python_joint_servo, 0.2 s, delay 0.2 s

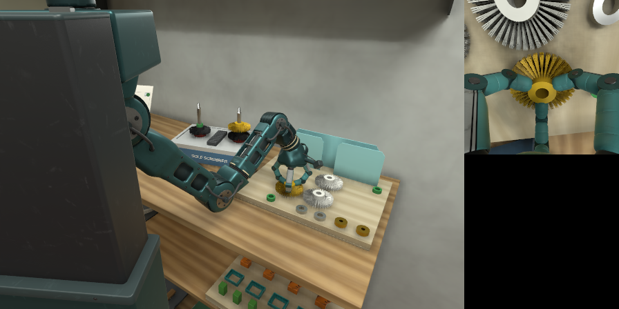R joints 44 34 95 -17 -92 -160, 421 -379 837, 0 -1 -100, -33 95 0, 30, tips 0 -23 135, 21 12 136, -21 12 136. Torso joints 557. Base. Camera -393 -259 1366, 89 8 -45, 9 -100 0
arm.servo_j([0.771, 0.596, 1.662, -0.300, -1.610, -2.789])
arm.gripper.move(0.030)
arm.move_thumb(0.000, -0.023, 0.135)
arm.move_index(0.021, 0.012, 0.136)
arm.move_middle(-0.021, 0.012, 0.136)
torso.move(0.557)
base.move(0.000, 0.000, 0.000)

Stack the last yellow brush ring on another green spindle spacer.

arm.servo_j([0.769, 0.598, 1.665, -0.301, -1.615, -2.788])
arm.gripper.move(0.015)
arm.move_thumb(0.000, -0.017, 0.132)
arm.move_index(0.011, 0.006, 0.129)
arm.move_middle(-0.010, 0.006, 0.130)
